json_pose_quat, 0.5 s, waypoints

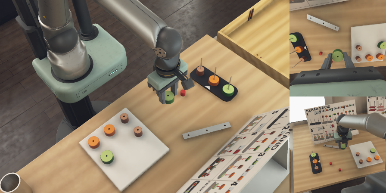R 471 111 961, 0 0 -100, 0 -100 0, 37. Camera 905 -278 1781, -48 33 -81, 65 76 -7
{"arm": {"position": [0.471, 0.111, 0.961], "rotation": [0.000, -1.000, 0.002, -0.002], "gripper": 0.037}}

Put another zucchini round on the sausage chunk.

{"arm": {"position": [0.415, 0.304, 0.988], "rotation": [0.002, -1.000, 0.002, -0.002], "gripper": 0.034}}
